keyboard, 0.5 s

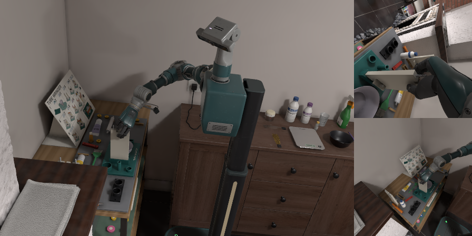R -172 988 1418, -51 86 0, -3 -2 -100, 8, tips 15 37 124, 24 60 125, 7 60 125, -10 43 56, -22 42 51. Base. Camera 1194, 5 52 85, 99 -10 0

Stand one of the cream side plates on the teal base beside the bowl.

> f1 z6 thumb -3 -26 10 index 2 15 4 middle 1 14 5
